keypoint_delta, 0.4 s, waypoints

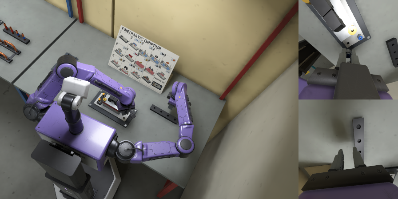R 338 1463 721, -1 100 0, -46 0 -89, 30. L 47 1433 642, 0 100 -1, 96 0 27, 17. Base. Camera 1547, 12 88 45, 99 -13 0

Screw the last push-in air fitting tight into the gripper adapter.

R500500500501500500501500501 L500547500484501495516501505 B500500499
